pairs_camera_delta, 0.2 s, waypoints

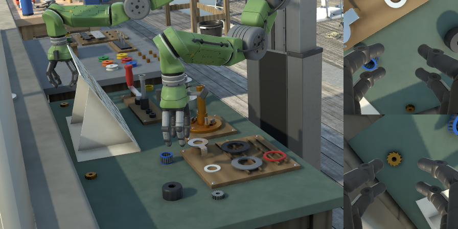R -407 -122 2156, 8 94 34, 98 -1 -19, 43, tips 18 -29 147, 18 30 147, -18 29 147, -18 -30 147. L 16 60 1516, 7 94 34, -21 35 -91, 42, tips 18 29 147, 18 -29 147, -18 -29 147, -18 29 147. Base. Camera 686, -7 -94 -34

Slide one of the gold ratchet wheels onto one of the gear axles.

R: position x=-2 y=+28 z=+17 rotation rx=+1.1 ry=+11.6 rz=+4.7 grip=-1 thumb thumb_x=+0 thumb_y=+0 thumb_z=+0 index index_x=+0 index_y=+0 index_z=+0 middle middle_x=+0 middle_y=+0 middle_z=+0 ring ring_x=+0 ring_y=+0 ring_z=+0 | L: position x=+1 y=+0 z=+0 grip=+1 thumb thumb_x=+0 thumb_y=+0 thumb_z=+0 index index_x=+0 index_y=+0 index_z=+0 middle middle_x=+0 middle_y=+0 middle_z=+0 ring ring_x=+0 ring_y=+0 ring_z=+0 | base forward=+0 left=+0 turn_left=+0.0
